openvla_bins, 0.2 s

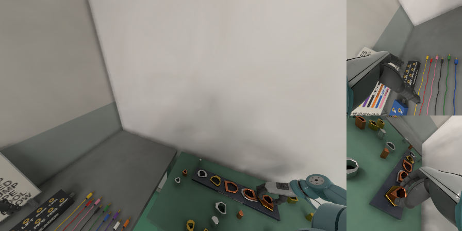R 466 412 571, 1 85 52, -84 -28 46, 35, tips 15 20 124, 23 70 125, 6 70 126. L -471 319 314, 0 87 50, 42 45 -79, 96, tips 15 12 123, 21 -106 124, 4 -106 125. Base. Head -25 30. Camera 690, 0 -87 -50

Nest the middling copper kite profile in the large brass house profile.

128 131 129 128 128 128 54 128 128 128 128 128 128 128 128 128 128 128 128 128 128 128 255 128 128 128 128 128 128 128 128 128 128 128 128 128 128
